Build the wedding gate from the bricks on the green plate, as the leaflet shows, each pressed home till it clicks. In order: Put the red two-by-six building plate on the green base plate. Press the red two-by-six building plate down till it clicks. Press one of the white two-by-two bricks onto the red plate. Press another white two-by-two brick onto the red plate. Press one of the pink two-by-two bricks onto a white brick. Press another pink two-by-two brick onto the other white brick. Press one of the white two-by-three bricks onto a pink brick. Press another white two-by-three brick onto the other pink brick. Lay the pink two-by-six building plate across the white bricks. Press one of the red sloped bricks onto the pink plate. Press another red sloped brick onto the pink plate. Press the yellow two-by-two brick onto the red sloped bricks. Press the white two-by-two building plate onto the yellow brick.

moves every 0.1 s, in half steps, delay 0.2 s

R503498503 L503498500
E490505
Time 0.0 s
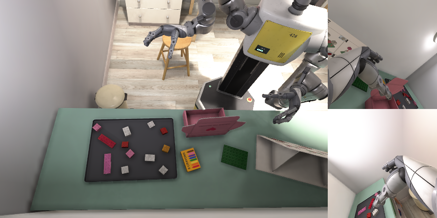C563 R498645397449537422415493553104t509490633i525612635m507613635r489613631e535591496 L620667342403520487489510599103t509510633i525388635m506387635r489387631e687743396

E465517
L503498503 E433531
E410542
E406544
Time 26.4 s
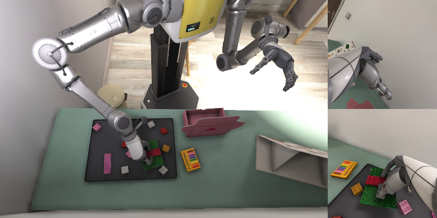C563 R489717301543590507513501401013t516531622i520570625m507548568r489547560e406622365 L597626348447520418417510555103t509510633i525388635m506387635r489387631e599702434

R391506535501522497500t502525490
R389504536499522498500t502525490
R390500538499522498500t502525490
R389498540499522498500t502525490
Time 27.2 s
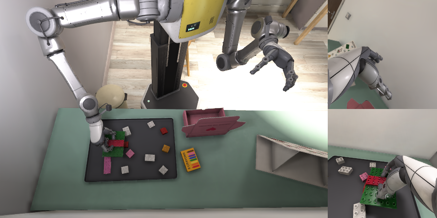C563 R444718314546589493482502402013t516531622i520570625m507548568r489547560e391622403 L597626349447520418417510555103t509510633i525388635m506387635r489387631e599702434

R392498539499520498500t502525490
R392500539499520498500t502525490
R393504541498520496500t502525490
R395512540498518496500t502525490
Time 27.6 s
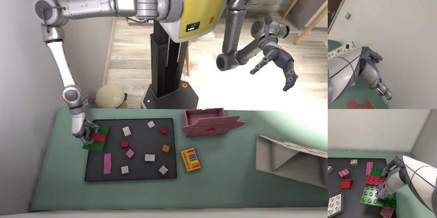C563 R421718321546588486468502405013t516531622i520570625m507548568r489547560e390625422 L597626349447520418417510555103t509510633i525388635m506387635r489387631e599702434

R401522539499516498500t502525490
R422532530499514498500t502525490
R444538522499510498500t502525490
R471536513500506500500t502525490
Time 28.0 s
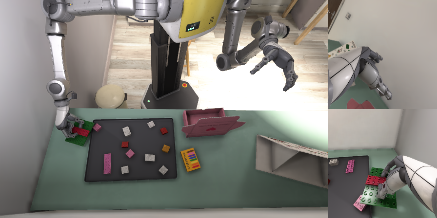C563 R400720328546587480456502410013t516531622i520570625m507548568r489547560e392631435 L597626349447520418417510555103t509510633i525388635m506387635r489387631e599702434

R488528507t502525490
R499514503t502525490
Rt501520493i501479490
R501498502t500514495i500485493m500501499r500500499
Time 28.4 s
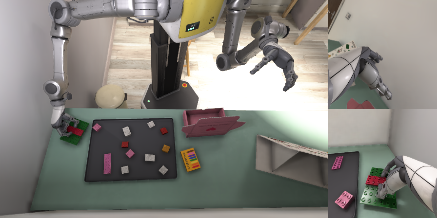C563 R392728331546586477452502412013t516531622i520570625m507548568r489547560e394639437 L597626348447520418417510555103t509510633i525388635m506387635r489387631e599702434

Rt501512496i501487494
Rt500512496
Rt500512496
Rt500512496r500500501
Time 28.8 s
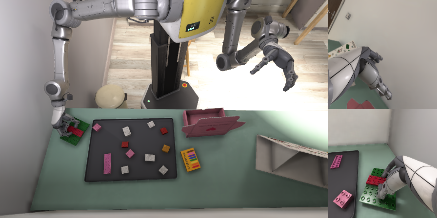C563 R392729331545586477452502412013t516530622i518571625m507549567r489547560e394639437 L597626348447520417417510555103t509510633i525388635m506387635r489387631e599702434

R501498502498502501500t500512496m500499501
R499504503496502500500t500512496
R500512504492500497500t500512496e517546514
R500516504t500512496e520550515
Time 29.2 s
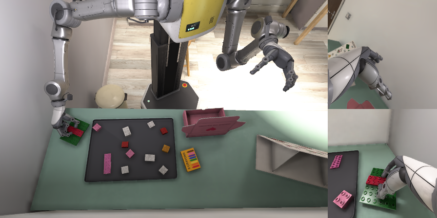C563 R391729331545586477451502413013t516530622i519571625m507549567r489547560e394639437 L597626348447520417417510555103t509510633i525388635m506387635r489387631e599702434

R501514506495500498500t500512496e516540511
R502506504t499512496
Rt499512496
R501498502t499512496
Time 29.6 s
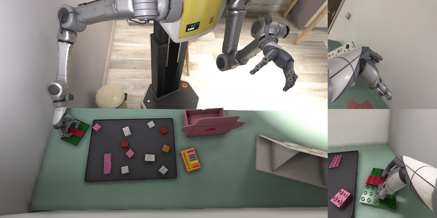C563 R391732331546584473451499413013t516530622i519571625m507548568r489547560e397648440 L597626349447520418417510555103t509510633i525388635m506387635r489387631e599702434

Rt499512496
Rt499509497i501490496
R501496502t499503499i500497499
R501494502t500499500i500501500
hold
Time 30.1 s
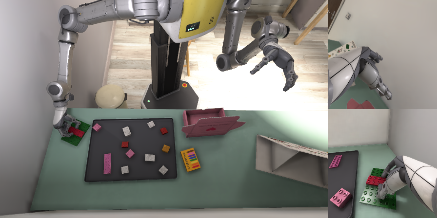C563 R391732331547584473451499413013t516530622i518571625m507548568r489547560e398648440 L597626348447520417417510555103t509510633i525388635m506387635r489387631e599702434

Rt500499500i500502500
Rt500497500i500504500m500499503r500499503
R501496502t499494500i499506499m500499506r500499505
R501488502t499492500i499508499m500500506r500499506
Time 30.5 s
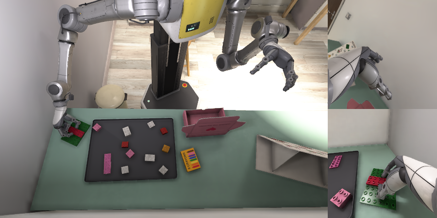C563 R391732331547584473451499413014t516530622i518572625m507548568r489547560e398648440 L597626348447520417417510555103t509510633i525388635m506387635r489387631e599702434

R502478504498504501500t499494500i499505499m500500507r500499506
R503468503499510503500m500500506r500499505
R503464503500518504500m500499505r500498504
R503470503501520506500m500500503
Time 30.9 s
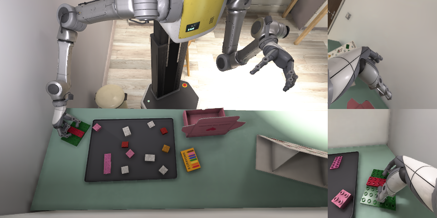C563 R391730331546584472451499413025t515522622i517579624m507548575r489545567e397646441 L597626348447520417417510555103t509510633i525388635m506387635r489387631e599702434

R503480503501520506500
R505490502500514504500r500500501
R503494503502510504500
hold
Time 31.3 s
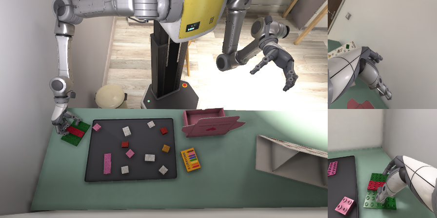C563 R392724331539586467440497420026t515521622i517580624m507547580r489544571e395638442 L597626349447520417417510555103t509510633i525388635m506387635r489387631e599702434

hold
R501498502
hold
Ri499501500
Rt501508503i499511503m500500506r500499501
Rt505532504i501537503m498511534r499500519
